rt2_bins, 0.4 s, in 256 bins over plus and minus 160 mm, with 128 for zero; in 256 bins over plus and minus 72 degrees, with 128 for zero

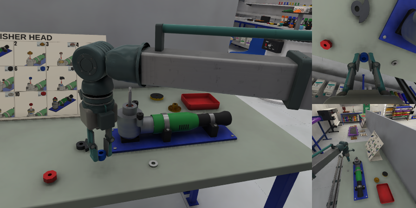R 849 -448 55, 0 0 -100, -92 -39 0, 23. Base. Camera 846 -4 403, -25 -86 -44, -97 25 7

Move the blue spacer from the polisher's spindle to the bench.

0 128 128 112 128 128 128 202 128 128 128
